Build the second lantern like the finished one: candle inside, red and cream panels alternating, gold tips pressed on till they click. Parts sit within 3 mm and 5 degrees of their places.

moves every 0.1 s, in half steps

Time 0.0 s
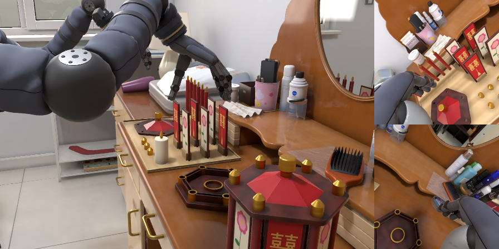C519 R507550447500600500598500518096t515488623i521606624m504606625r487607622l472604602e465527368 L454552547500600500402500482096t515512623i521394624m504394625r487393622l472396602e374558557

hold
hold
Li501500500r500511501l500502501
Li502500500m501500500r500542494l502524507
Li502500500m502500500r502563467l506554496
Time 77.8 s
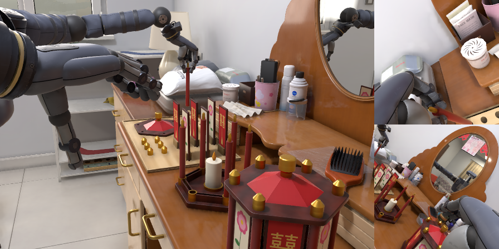C519 R477535353531586540553450568096t515488623i521606624m504606625r487607622l472604602e377513292 L502561599500600500412500453007t515466624i524444626m506444625r490460562l479461556e404524566

L502414443500504500500r500500497l500500498
L503424422500504500500
L501438409500504500500r500499497l500500498
L503450399500506500500e499486502
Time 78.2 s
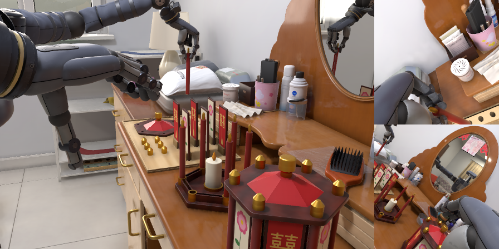C519 R477535353531586540553450568096t515488623i521606624m504606625r487607622l472604602e377513292 L502546581500600501410501456007t515466624i524445626m506444625r490460559l479461553e403521566

L503458397r500499498l500499498
L503466393498504499500
L504472391498506499500
L504474391500506500500r500499499l500499499
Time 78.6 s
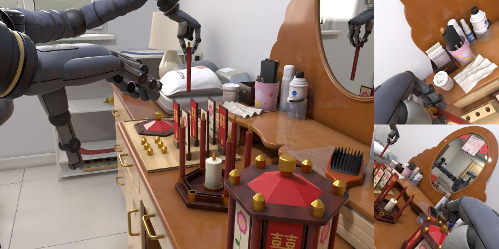C519 R477535353531586540553450568096t515488623i521606624m504606625r487607622l472604602e377512292 L503540561501600501409501459007t515466624i524445626m506444625r490459557l478460552e405519565

L502474390499506502500
Re502500501 L501474392499504502500e539488487
L503474393500504500500r499499499l500499499
L504474391500506500500
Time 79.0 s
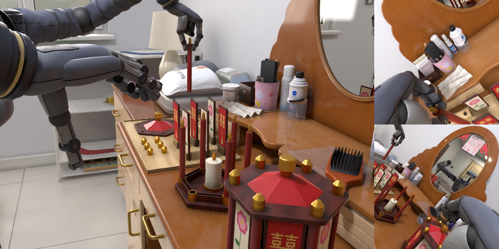C519 R477535353531587540553450568096t515488623i521606624m504606625r487607622l472604602e377512292 L503533535501600501407501462007t515466624i524445626m506444625r490458556l478458551e413517563

L502476390
L502476390500504500500
L504476391500506500500e562478465
L504476391
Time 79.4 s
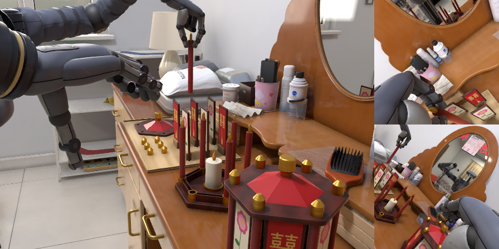C519 R477535353531587540553450568096t515488623i521606624m504606625r487607622l472604602e377513292 L504528511501600502406502466007t515466624i524445626m506444625r490458556l478458551e426515556

L502480390499504502500
L502484388500506500500
L502488388500506500500e563480444
L502496388498506499500e552464444
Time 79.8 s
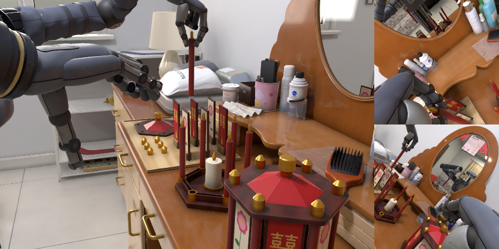C519 R477535353531586540553450568096t515488623i521606624m504606625r487607622l472604602e377513292 L504525487501600502405501469007t515466624i524445626m506444625r490458556l478458551e441510545

L502502388e545450442
L502508390500504500500e545456435
L501518392500506500500e547476430
L502532394500506500500
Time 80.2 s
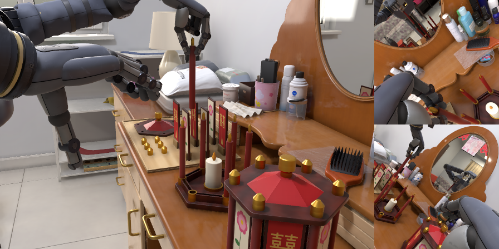C519 R477535353531586540553450568096t515488623i521606624m504606625r487607622l472604602e377513292 L504528463501600502404502473007t515466624i524445626m506444625r490458556l478458551e451502531

L503544399500504500500
L503560410500504500500
L501574422498506499500
L499590438498506499500e523536460
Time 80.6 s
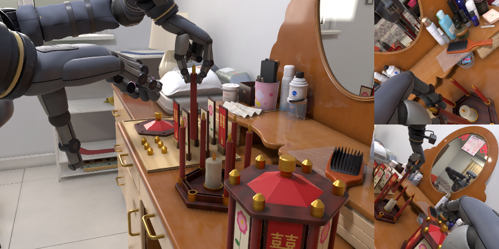C519 R477535353531586540553450568096t515488623i521606624m504606625r487607622l472604602e377513292 L505540446501600502403502476007t515466624i524445626m506444625r490458556l478458551e459507517

L500598453
L500602470500504500500
L501598481
L499578491
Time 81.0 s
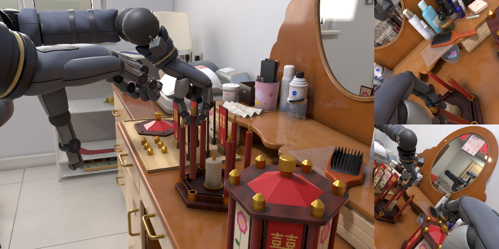C519 R477535353531586540553450568096t515488623i521606624m504606625r487607622l472604602e377513292 L505563438501600502402501478007t515466624i524445626m506444625r490458556l478458551e462517512

L499552497
L499524502501502498500
L499506502
hold
L500500500
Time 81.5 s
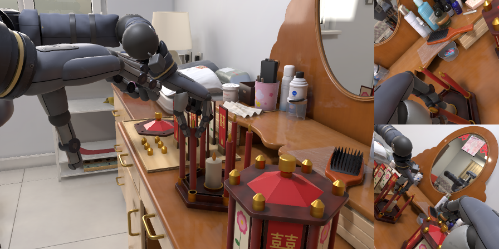C519 R477535353531586540553450568096t515488623i521606624m504606625r487607622l472604602e377513292 L505568438502600502402502479007t515466624i524445626m506444625r490458556l478458551e462521512

hold
L499502496
L498504493
L498506495
L501508498
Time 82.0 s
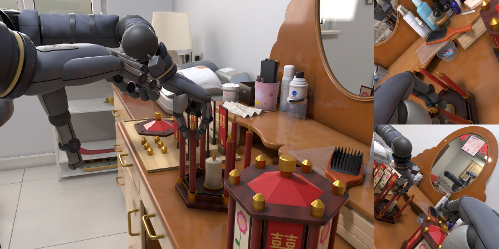C519 R477535353531586540553450568096t515488623i521606624m504606625r487607622l472604602e377513292 L504569437502600502402502479007t515466624i524445626m506444625r490458556l478458551e463521511

L500510500
L499512502
hold
L500502500
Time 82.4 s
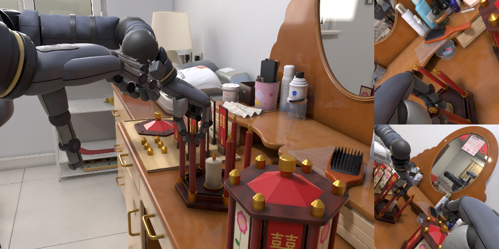C519 R477535353531586540553450568096t515488623i521606624m504606625r487607622l472604602e377513292 L504571438502600502402502479007t515466624i524445626m506444625r490458556l478458551e463523511

hold
hold
L501506503497500501500
L502514507496500501500e497502509
L503518510496500501500
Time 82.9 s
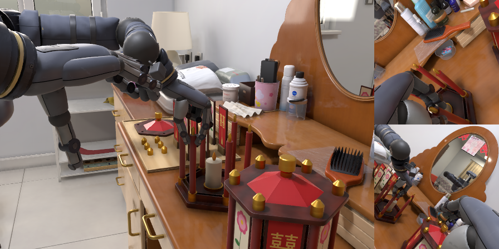C519 R477535353531586540553450568096t515488623i521606624m504606625r487607622l472604602e377513292 L505573438501600501402502479007t515466624i524445626m506444625r490458556l478458551e462523512

L502518507496500501500
L501510503497500501500
L499504502
hold
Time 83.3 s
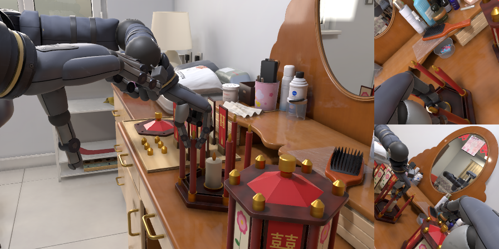C519 R477535353531586540553450568096t515488623i521606624m504606625r487607622l472604602e377513292 L505575439501600499402501479007t515466624i524445626m506445625r490458556l478458551e462524513

hold
L500500500t500491498i499505499m500504499r500499500
Lt500497499i500502499m500501499r500499500
L500498500t500501500i500499500m500499500r500501500
L500494500t500502500i500498500m500498500r500501500
L500472500t500503500i499497500m500497500
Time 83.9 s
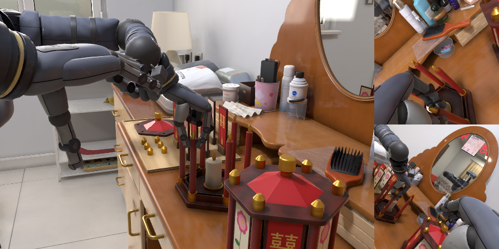C519 R477535353531586540553450568096t515488623i521606624m504606625r487607622l472604602e377513292 L505575439501600499402501479009t515468625i524444626m506443625r490458556l478458551e462524513

L501450504t500504500i500496500m500496500
L498438516498498499500t500509500i500488500m500489500r500502503l501502504
L496438535t500505500r500501506l501503504
L494460570496498501500r500501505l500501504e470478564
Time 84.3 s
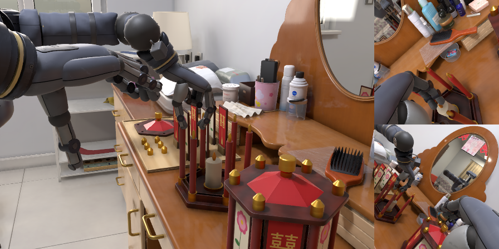C519 R477535353531586540553450568096t515488623i521606624m504606625r487607622l472604602e377513292 L505563442501600498402501478027t515475625i524433626m507433625r490460559l478460554e461519517

Re498506499 L494484600492496499500l500500502e451494595
L492502616492494499500r500500502l500500502e439510603
L490506616492494497500r500500502e430512600
L489510613492496497500i500501500r500500502l501500502e422508591
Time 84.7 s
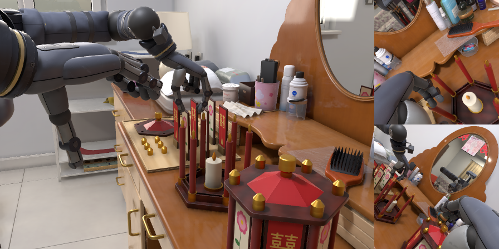C519 R477535354531586540553450568096t515488623i521606624m504606625r487607622l472604602e377513292 L503561465503600492403501475029t515475625i524431626m507431626r490460563l478460556e448519538

L489512611494496500500r500500502
L491510612494496500500r500500502l501500502
L491512614494494498500r500500502
L489518611492494497500
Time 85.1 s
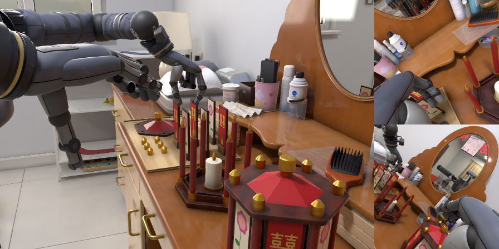C519 R477535353531586540553450568096t515488623i521606624m504606625r487607622l472604602e377513292 L501564489504599488404500471029t515475625i524431626m507431626r490460565l479460558e429522555

L492526599492496497500r500500501l500501501
L494534568
L497534537498498499500l500500501
L500522513
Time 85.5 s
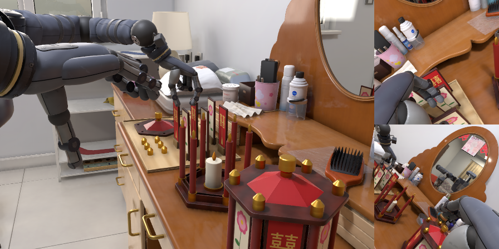C519 R477535354531586540553450568096t515488623i521606624m504606625r487607622l472604602e377513292 L500570504506599484405500469029t515475625i524431626m507431626r490460566l478461560e416524562

L501508504
hold
hold
L501518498t500495500i500507500m500505500e503500499
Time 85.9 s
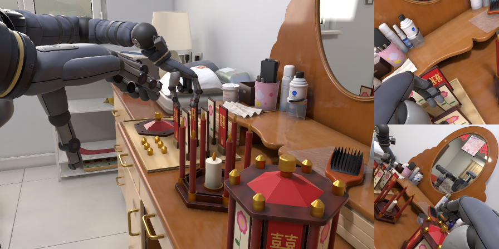C519 R477535353531586540553450568096t515488623i521606624m504606625r487607622l472604602e377513292 L500571505506599484405500469029t515475625i524431626m507431626r490460566l478461560e415525562

L503534499t500494500e503502499
L503538499i500508499m500506500
L502534501t500495500i500508499m500506500
L500520500t500495500i500507500m500506500
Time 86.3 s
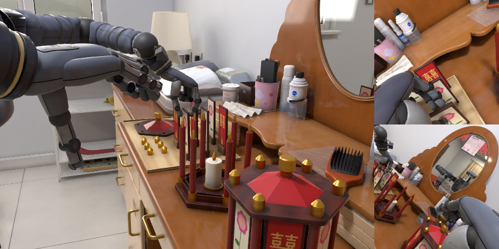C519 R477535353531586540553450568096t515488623i521606624m504606625r487607622l472604602e377513292 L500578505506599484405500469014t515469625i524441625m507438626r490460566l478461560e416526562

Lt500495500i500505500m500506500
L500500500t500495500i499506500m500506500
Lt500495500m500506500
Lt500499500i500501500m500506500
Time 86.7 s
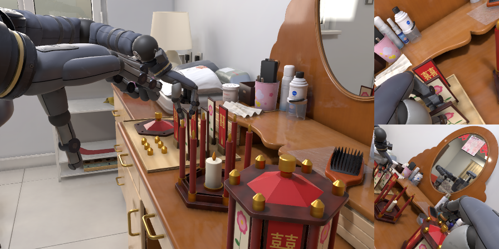C519 R477535353531586540553450568096t515488623i521606624m504606625r487607622l472604602e377513292 L500579505506599484405500469004t515465625i524446626m507445626r490460566l478461560e416526562

Lt501493498i499504498m500502498r500500499l500500499
L500498500t501487495i498507497m499503497r500500497l501500497
L500492500t502482493i498508496m499505496
L500472500r500500497l501499497
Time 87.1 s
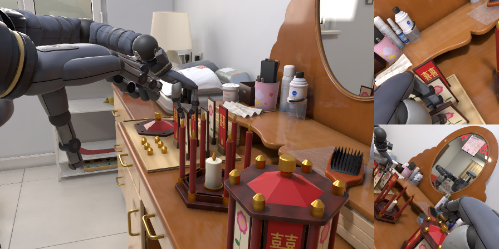C519 R477535353531586540553450568096t515488623i521606624m504606625r487607622l472604602e377513292 L500579505506599484405500469001t515463624i524447626m506446625r490460564l479461557e416526562

L498454499500498500500i498510497m499507497r500500497l501500497
L501442496500490500500l500500498
L506436489500480500500t501485495r500500497l500500498
L511436481500470500500
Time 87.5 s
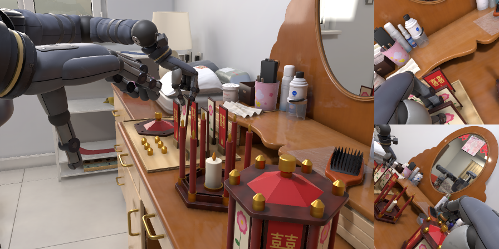C519 R477535353531586540553450568096t515488623i521606624m504606625r487607622l472604602e377513292 L501567504507598484408501462001t515463624i524447626m505446625r490460560l479460555e418523561

L514438473500464500500i497509496m500508496r500499497l500499498
L519442466500462500500e569474463
L522446463502462501500e575470451
L525448460502462501500t503484494r500499498l500499498e575470446
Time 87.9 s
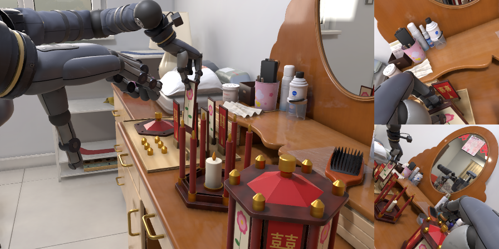C519 R477535353531586540553450568096t515488623i521606624m504606625r487607622l472604602e377512292 L504556498511598486419501441001t514463624i523448626m506446625r490459558l478459553e432518553

L526450458502462501500
L526452456501462498500
L527456455501462498500r499498499e562450429
L527456455502462501500e552432427
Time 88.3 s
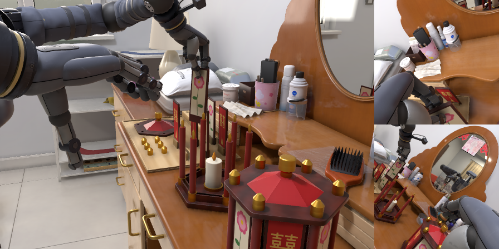C519 R477535353531587540553450568096t515488623i521606624m504606625r487607622l472604602e377513292 L511545488515598491442501418001t514463624i523447626m506446625r490458556l478459551e446511539

L527454455502462501500e543424424
L526454452500462500500e536428419
L527454455501462498500e529432415
L529456455501462498500e525438409
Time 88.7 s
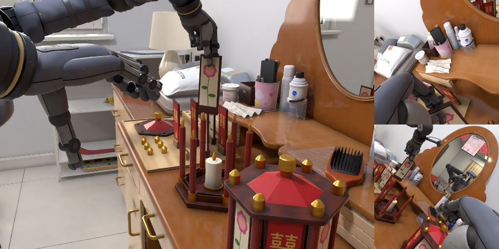C519 R477535353531586540553450568096t515488623i521606624m504606625r487607622l472604602e377513292 L516536480517599495464502407001t514463624i523447626m506446625r490457556l478458551e454495522

L529462455501464498500e519444407
L522482463500476500500e513464428
L513504477500486500500e509488457
L505510491e504498482
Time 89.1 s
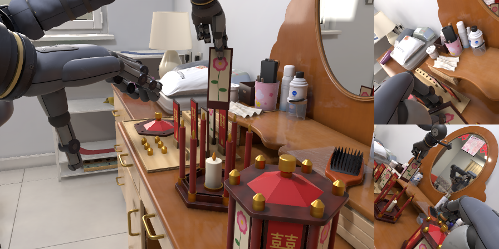C519 R477535353531586540553450568096t515488623i521606624m504606625r487607622l472604602e377512292 L521530471518598500487503401001t514463624i523447626m506446625r490457556l478458551e457487506

hold
hold
hold
L501516498505500498500e501498492
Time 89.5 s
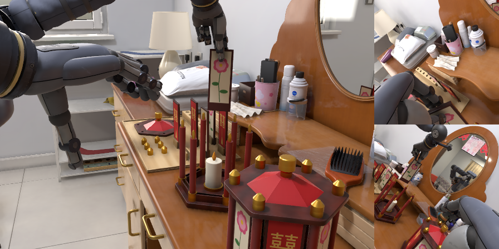C519 R477535353531586540553450568096t515488623i521606624m504606625r487607622l472604602e377513292 L521531471518598500487502401001t514463624i523447626m506446625r490457556l478458551e458487506

L501538498510498497500e502492484
L500560500510498497500e502494484
L500576500e507510492
L499588502e513530498
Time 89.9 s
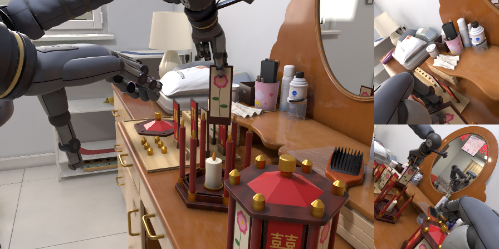C519 R477535353531586540553450568096t515488623i521606624m504606625r487607622l472604602e377513292 L522541471520598506488508401001t514463624i523447626m506446625r490457556l478458551e458487503

L499590502e515538501
L499592502
L500588500
L500572500
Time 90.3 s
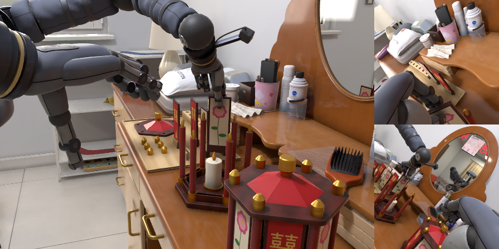C519 R477535353531586540553450568096t515488623i521606624m504606625r487607622l472604602e377513292 L522563471519598506488508401001t514463624i523447626m506446625r490457556l478458551e462497503

L500550500
L500526500
hold
hold
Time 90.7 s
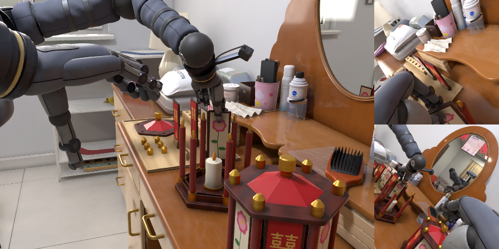C519 R477535353531586540553450568096t515488623i521606624m504606625r487607622l472604602e377513292 L522570471520598506488508401001t514463624i523447626m506446625r490457556l478458551e463501503

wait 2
L498502499
L498506499
L498510499
L498512499
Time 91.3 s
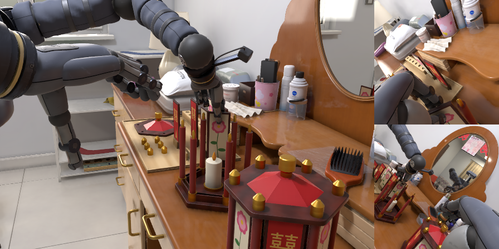C519 R477535353531586540553450568096t515488623i521606624m504606625r487607622l472604602e377513292 L521570471520598506488508401001t514463624i523447626m506446625r490457556l478458551e463502503

L500514500
L500512500
L500508500
hold
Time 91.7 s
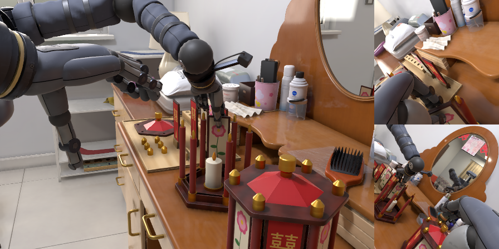C519 R477535353531586540553450568096t515488623i521606624m504606625r487607622l472604602e377513292 L521573470520598506488508401001t514463624i523447626m506446625r490457556l478458551e463503503

hold
hold
L499502502
L499506502
L499510502
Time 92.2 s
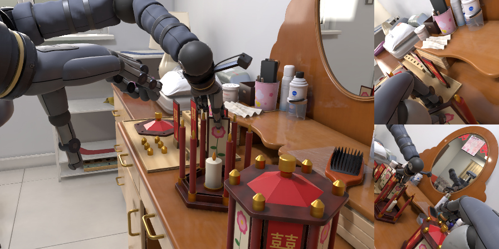C519 R477535353531586540553450568096t515488623i521606624m504606625r487607622l472604602e377513292 L521574471519598506488508401001t514463624i523447626m506446625r490457556l478458551e463503503

L500512500
L500510500497500501500
L500510500
hold
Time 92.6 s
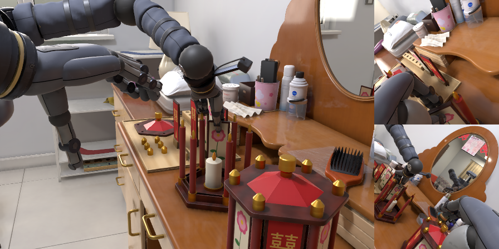C519 R477535353531586540553450568096t515488623i521606624m504606625r487607622l472604602e377513292 L521576471519598505488507401001t514463624i523447626m506446625r490457556l478458551e464505503

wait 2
L500500500t501492498i499505498m500504498
L500498500t501500500i500501500m500501500
L502496501t500501500i500498500m500498500
L502492501t500502500i500497500m500497500
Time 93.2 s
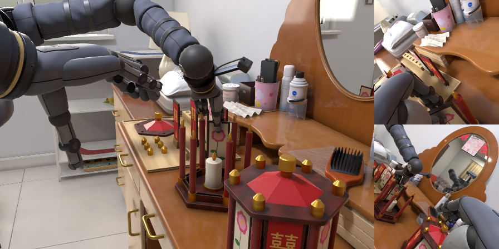C519 R477535353531586540553450568096t515488623i521606624m504606625r487607622l472604602e377513292 L522576471519598505488507401004t515465625i524446626m506445626r490457556l478458551e464505503

L500474500t500503500i500496500m500496500
L497454501t500507500i500490500m500492500r500501502l500501501
L499442504500502500500t500507500i500489500m500491500r501504504l501503503
L499444508501506503500r500501505l501502505
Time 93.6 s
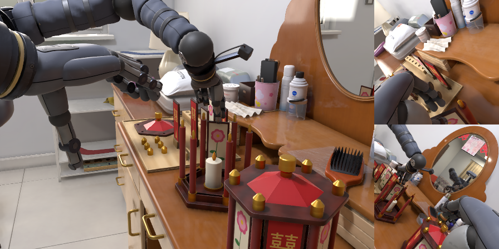C519 R477535353531586540553450568096t515488623i521606624m504606625r487607622l472604602e377513292 L521569471519598505488507401015t514469625i524439626m506439626r490458557l478459551e462501504

L496460522504516506500r500501503
L493482536505528508500t501501500r500499505
L492496544505532510500l500500502
L494500545505534510500e475482551
